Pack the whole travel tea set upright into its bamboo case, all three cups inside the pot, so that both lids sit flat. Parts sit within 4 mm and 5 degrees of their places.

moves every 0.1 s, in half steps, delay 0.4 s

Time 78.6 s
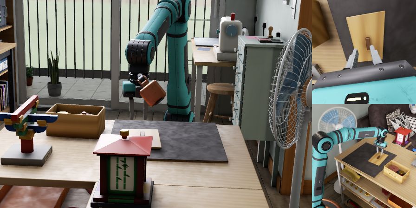C516 R490635673500600500599500512035

hold
R500502502
R500500500500500500500
hold
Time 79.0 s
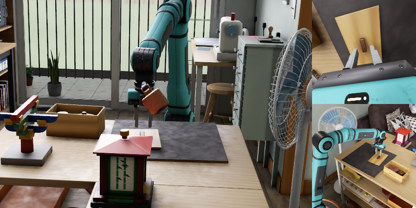C516 R494641672499600500600501506035

hold
R500496502
hold
hold
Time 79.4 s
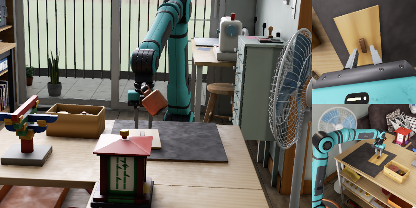C516 R494642672500600500600500505035

hold
R500498502
R498498504
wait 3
R500510500
R500522500
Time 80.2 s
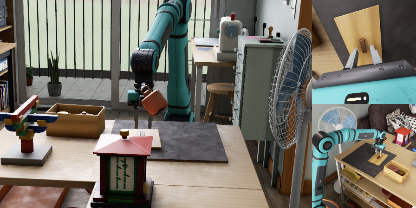C516 R494642672500600500600500505035

R500536502
R500538502
R500532502
R500522502
R500512502
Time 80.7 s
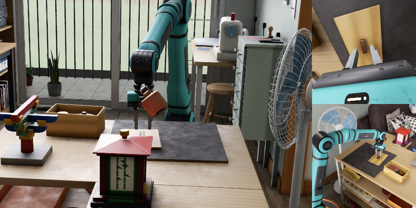C516 R493643672500600500600500505035

hold
hold
R500498502500500500472
hold
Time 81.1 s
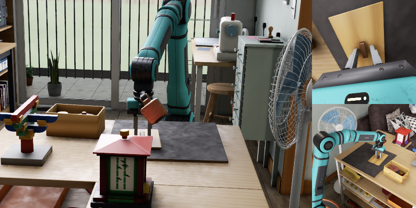C516 R493649672500600500600500505035

hold
hold
hold
hold
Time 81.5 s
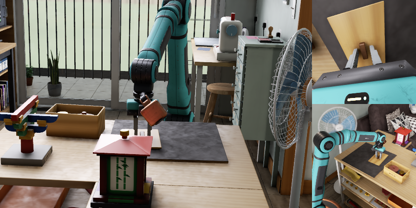C516 R493650672500600500600500505023

R500486500
R500476500500498500500
R500458502500490500500
R498446504500480500500
R492436506500472500500
R487432507500468500500
R481432509500468500500
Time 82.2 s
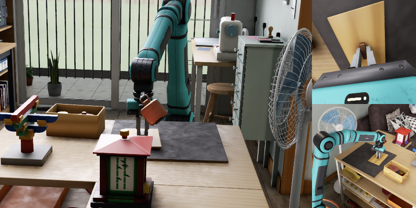C516 R493649672500600500600500505015

R475434512500468500500
R468440515500468500500
R462448516500470500500
R456454519500468500500
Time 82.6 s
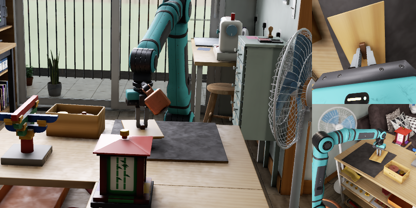C516 R492639673500600500598500519015

R451458520500468500500
R444464523500466500500
R439468527500466500500
R433474528500464500500
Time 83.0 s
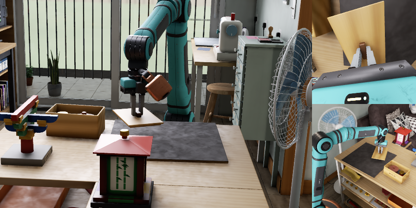C516 R487630675500600500593500537015

R427478531500462500500
R422486532500460500500
R418490534500458500500
R414494537500456500500
